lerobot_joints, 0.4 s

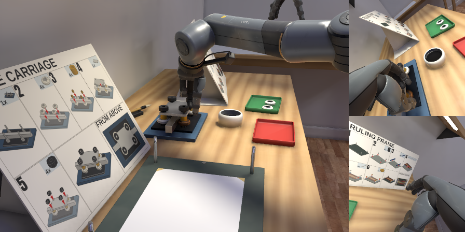R joints 38 53 -33 133 41 -98 62, 527 -145 293, 0 0 -100, 100 0 0, 96, tips 17 -13 122, 29 106 123, 6 107 125, -18 107 121. L joints -2 63 -3 102 84 -61 -40, 502 408 85, 0 2 -100, -69 72 1, 32, tips 17 -23 124, 26 -70 125, 6 -72 125, -13 -41 67. Torso joints 703. Camera -95 1139 395, 64 -69 -34, -74 -68 0
{"right_j1.pos": 38.3, "right_j2.pos": 53.5, "right_j3.pos": -32.7, "right_j4.pos": 132.7, "right_j5.pos": 40.6, "right_j6.pos": -97.7, "right_j7.pos": 62.0, "right_grip.pos": 100, "right_thumb_x.pos": 16.8, "right_thumb_y.pos": -12.7, "right_thumb_z.pos": 121.9, "right_index_x.pos": 29.1, "right_index_y.pos": 106.0, "right_index_z.pos": 123.5, "right_middle_x.pos": 5.6, "right_middle_y.pos": 107.0, "right_middle_z.pos": 124.6, "right_ring_x.pos": -18.0, "right_ring_y.pos": 106.8, "right_ring_z.pos": 121.1, "left_j1.pos": -2.2, "left_j2.pos": 63.0, "left_j3.pos": -3.1, "left_j4.pos": 102.5, "left_j5.pos": 84.5, "left_j6.pos": -61.2, "left_j7.pos": -40.2, "left_grip.pos": 33, "left_thumb_x.pos": 16.7, "left_thumb_y.pos": -22.9, "left_thumb_z.pos": 123.6, "left_index_x.pos": 25.7, "left_index_y.pos": -70.5, "left_index_z.pos": 124.6, "left_middle_x.pos": 5.6, "left_middle_y.pos": -72.1, "left_middle_z.pos": 125.0, "left_ring_x.pos": -13.1, "left_ring_y.pos": -40.6, "left_ring_z.pos": 66.5, "t1.pos": 702.6}

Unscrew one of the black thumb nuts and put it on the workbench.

{"right_j1.pos": 38.5, "right_j2.pos": 53.4, "right_j3.pos": -32.9, "right_j4.pos": 133.0, "right_j5.pos": 40.5, "right_j6.pos": -98.1, "right_j7.pos": 62.3, "right_grip.pos": 100, "right_thumb_x.pos": 16.8, "right_thumb_y.pos": -12.7, "right_thumb_z.pos": 121.9, "right_index_x.pos": 29.1, "right_index_y.pos": 105.9, "right_index_z.pos": 123.5, "right_middle_x.pos": 5.6, "right_middle_y.pos": 107.0, "right_middle_z.pos": 124.6, "right_ring_x.pos": -18.0, "right_ring_y.pos": 106.8, "right_ring_z.pos": 121.1, "left_j1.pos": 7.2, "left_j2.pos": 61.5, "left_j3.pos": -5.6, "left_j4.pos": 89.8, "left_j5.pos": 87.3, "left_j6.pos": -64.9, "left_j7.pos": -47.1, "left_grip.pos": 32, "left_thumb_x.pos": 16.9, "left_thumb_y.pos": -23.1, "left_thumb_z.pos": 123.5, "left_index_x.pos": 25.4, "left_index_y.pos": -70.4, "left_index_z.pos": 124.7, "left_middle_x.pos": 5.6, "left_middle_y.pos": -69.4, "left_middle_z.pos": 124.1, "left_ring_x.pos": -13.3, "left_ring_y.pos": -40.6, "left_ring_z.pos": 65.8, "t1.pos": 702.6}
